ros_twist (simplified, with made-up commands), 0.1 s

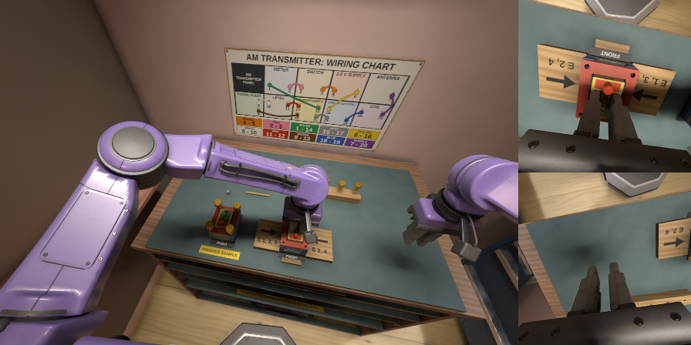R 370 -340 202, 0 0 -100, 10 100 0, 17. L 421 -79 102, 0 0 -100, 9 100 0, 17. Base. Head 5 48. Camera 129 7 664, 67 6 -74, 9 -100 0

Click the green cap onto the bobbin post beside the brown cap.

right_twist: {linear: {x: 0.000, y: 0.000, z: 0.000}, angular: {x: 0.00, y: 0.00, z: 0.00}}
right_gripper: {position: 0.017}
left_twist: {linear: {x: -0.003, y: 0.003, z: 0.041}, angular: {x: 0.00, y: 0.00, z: 0.00}}
left_gripper: {position: 0.017}
cmd_vel: {linear: {x: 0.000, y: 0.000}, angular: {z: 0.00}}
head: {pan: 0.00, tilt: 0.00}
